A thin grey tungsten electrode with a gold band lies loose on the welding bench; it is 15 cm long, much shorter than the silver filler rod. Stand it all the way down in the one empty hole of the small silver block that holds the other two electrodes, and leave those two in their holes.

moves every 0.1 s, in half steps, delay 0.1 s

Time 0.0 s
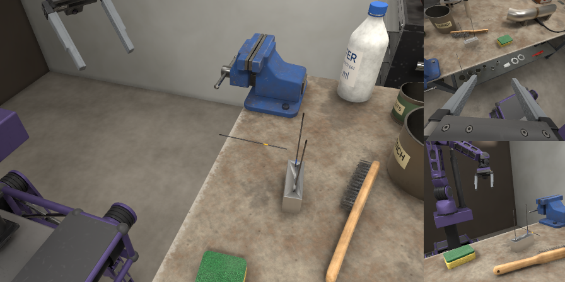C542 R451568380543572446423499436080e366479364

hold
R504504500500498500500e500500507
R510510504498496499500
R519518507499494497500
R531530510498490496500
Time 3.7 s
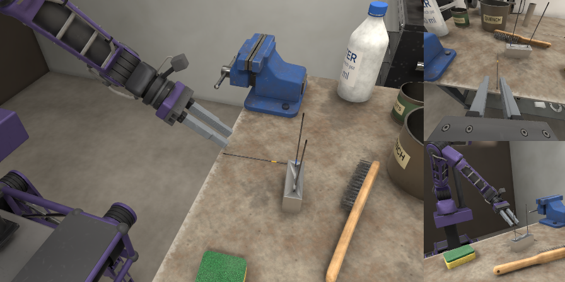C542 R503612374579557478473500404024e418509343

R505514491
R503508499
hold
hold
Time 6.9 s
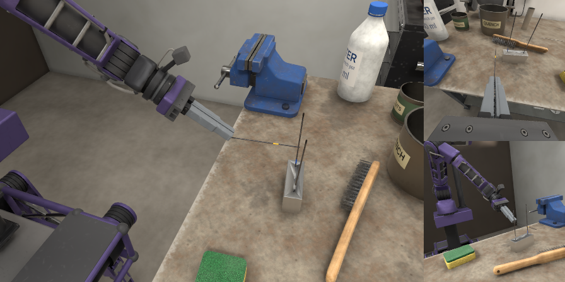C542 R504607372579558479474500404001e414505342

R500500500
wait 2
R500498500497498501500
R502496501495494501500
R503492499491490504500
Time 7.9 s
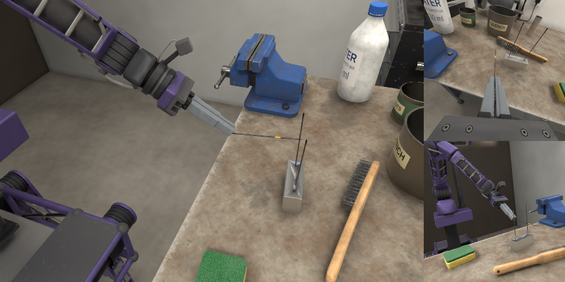C542 R505603372578560482488487402001e410501344

R504478498476474513500
R505478496476474513500
R503478495477474511500
R503480495477474511500
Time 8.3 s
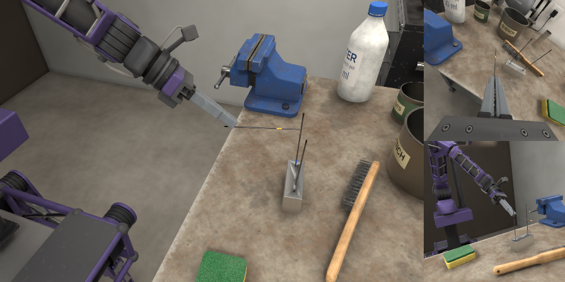C542 R505598371575564486508470405001e405496348

R503478495476474513500
R505478496476474513500
R503480495477474511500
R505480491477474511500e486492508
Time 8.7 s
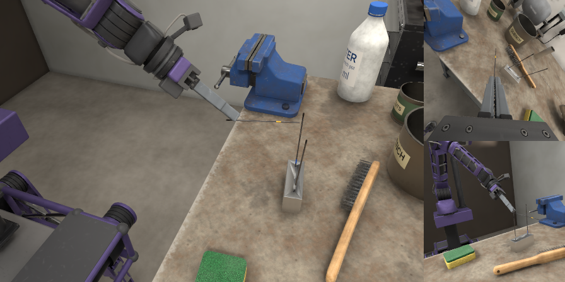C542 R506594370571569489530455416001e400492352

R504480493476474513500e490494501
R505480491476474513500
R505482491476474513500
R505482489476474513500
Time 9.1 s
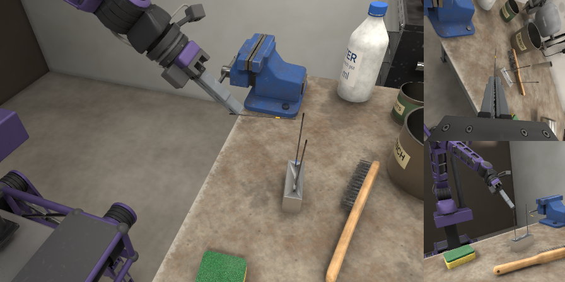C542 R507589368567574490549445432001e398490353

R505482491476472513500
R504482490476472513500
R506482490477474511500
R507480488477474511500
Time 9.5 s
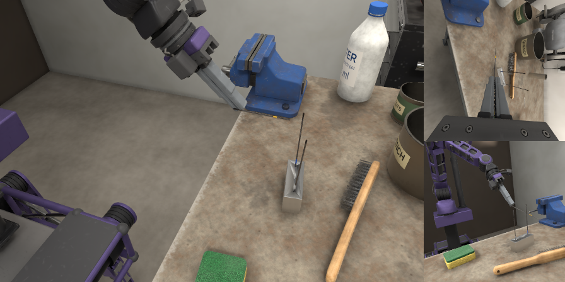C542 R508585366562578489567441454001e398491349

R507482488476474513500
R507482488476474513500
R508482486476474513500
R508482486477474511500
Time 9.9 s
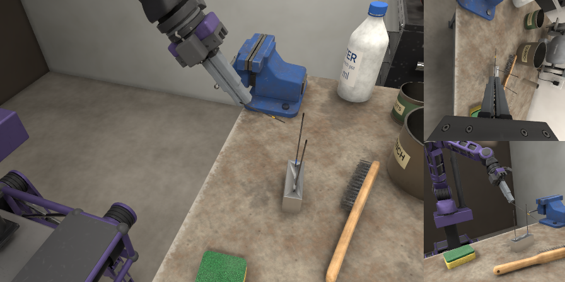C542 R510581364556581486579442479001e399493344

R508482486477474511500
R509484485477474511500
R511486486476474513500
R511486486476474513500
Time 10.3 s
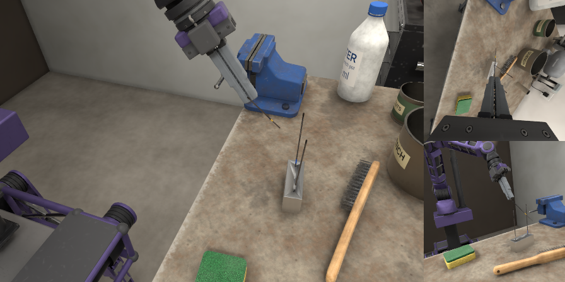C542 R512578360552584482585448505001e401496342

R513486487477474511500
R512486484477474511500
R513486482476474513500
R515488483476474513500
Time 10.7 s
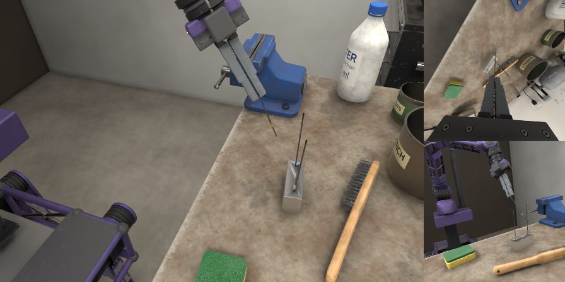C542 R515575357548585477586460531001e405498341

R516490486477474511500
R517492484477474511500
R518492483477474511500
R519496484477474511500
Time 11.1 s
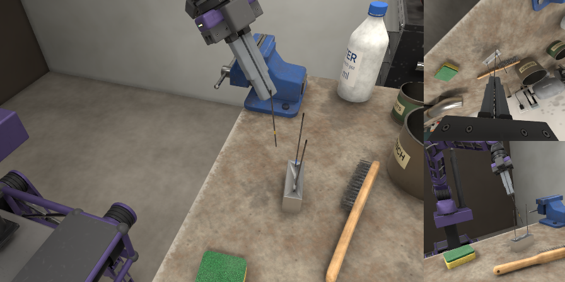C542 R518572354545585471581475553001e409502341

R521496485477476511500
R522500483479478511500
R525502482480480509500
R529508483484484507500
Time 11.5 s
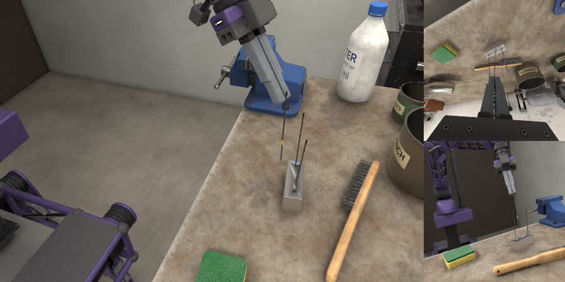C542 R523572350543583466571492570001e414505342

R532512487490490505500
R527512491
R518510494498498499500
R508504498
